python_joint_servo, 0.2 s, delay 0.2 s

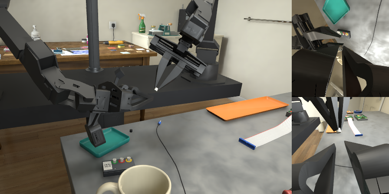R joints 35 39 88 99 57 41, 438 2 131, -6 97 -22, 97 11 22, 17. L joints 44 21 92 34 31 -10, 432 35 161, 26 -65 -71, 55 71 -44, 7. Camera 900 -210 337, -85 38 -37, 40 92 4
right.servo_j([0.613, 0.683, 1.529, 1.727, 0.996, 0.721])
right.gripper.move(0.017)
left.servo_j([0.760, 0.359, 1.598, 0.602, 0.536, -0.168])
left.gripper.move(0.007)

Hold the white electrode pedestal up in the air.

left.servo_j([0.768, 0.392, 1.586, 0.625, 0.530, -0.184])
left.gripper.move(0.000)
